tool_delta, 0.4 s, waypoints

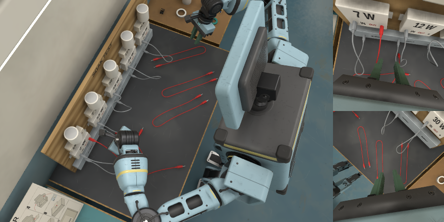R 144 1158 808, -24 96 -15, -55 0 84, 24. L -212 1267 354, -39 89 22, 49 -1 87, 32. Base. Camera 1446, 1 93 36, 100 -1 0

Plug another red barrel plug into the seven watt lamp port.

R500500500 L400559542492484520500 B500500500
